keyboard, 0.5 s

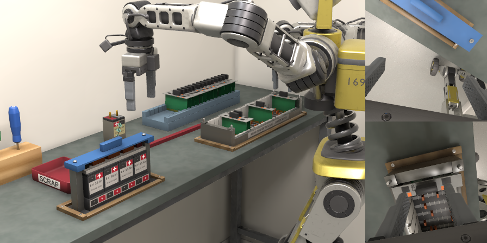R 358 583 2130, 4 100 5, 78 0 -63, 50. L -106 422 1441, 0 100 0, 35 0 94, 110. Base. Camera 687, 0 32 95, 100 1 0

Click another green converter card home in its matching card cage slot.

R> a88 r40 s12 k1
